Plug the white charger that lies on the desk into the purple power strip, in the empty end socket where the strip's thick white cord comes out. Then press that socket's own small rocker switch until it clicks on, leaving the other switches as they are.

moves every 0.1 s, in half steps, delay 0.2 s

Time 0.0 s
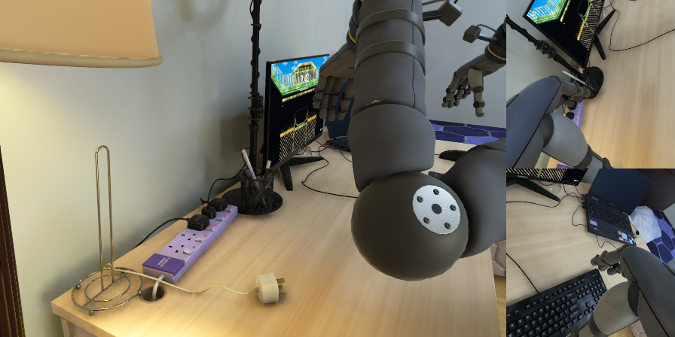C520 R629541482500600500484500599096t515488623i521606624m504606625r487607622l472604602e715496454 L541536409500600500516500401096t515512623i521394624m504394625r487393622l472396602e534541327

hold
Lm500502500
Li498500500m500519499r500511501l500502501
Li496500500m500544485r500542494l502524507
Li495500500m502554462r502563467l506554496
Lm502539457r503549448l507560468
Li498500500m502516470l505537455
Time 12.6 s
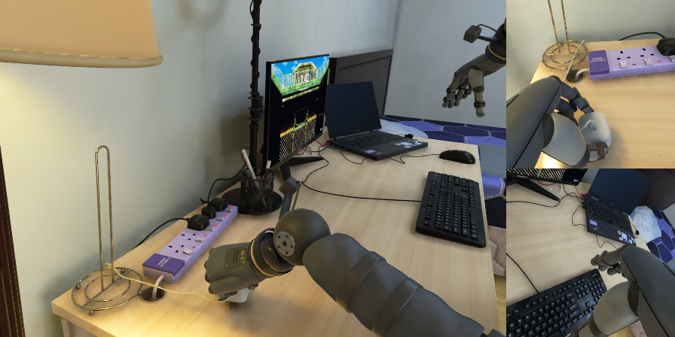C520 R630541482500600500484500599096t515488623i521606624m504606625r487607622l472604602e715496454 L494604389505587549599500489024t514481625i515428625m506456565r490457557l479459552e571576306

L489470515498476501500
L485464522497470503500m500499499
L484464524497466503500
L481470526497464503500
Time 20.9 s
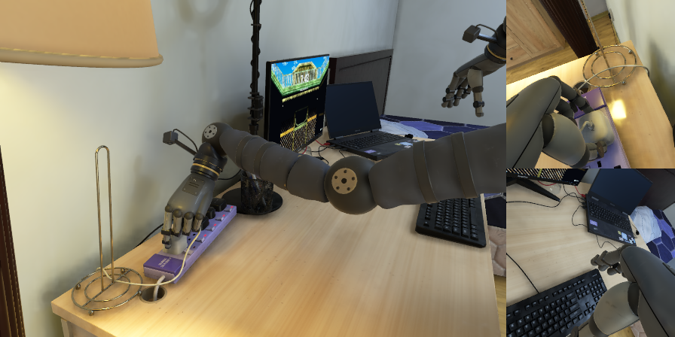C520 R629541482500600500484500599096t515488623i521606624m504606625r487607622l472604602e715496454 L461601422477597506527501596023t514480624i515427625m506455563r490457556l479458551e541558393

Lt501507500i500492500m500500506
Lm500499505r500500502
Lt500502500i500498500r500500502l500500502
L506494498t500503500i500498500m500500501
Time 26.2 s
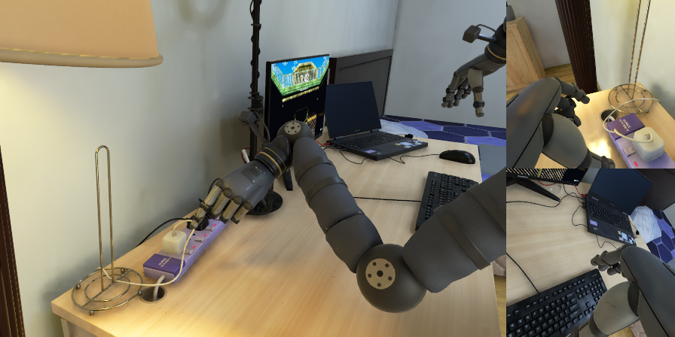C520 R629541482500600500484500599096t515488623i521606624m504606625r487607622l472604602e715496454 L481583411445583506541521589057t515502624i515404625m506457574r490460566l479461560e550583365

hold
hold
hold
hold
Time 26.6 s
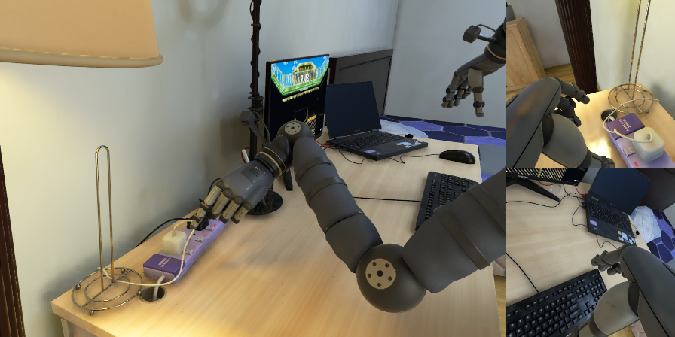C520 R629541482500600500484500599096t515488623i521606624m504606625r487607622l472604602e715496454 L481583411445583506541521589057t515502624i515404625m506457574r490460566l479461560e550583365

done
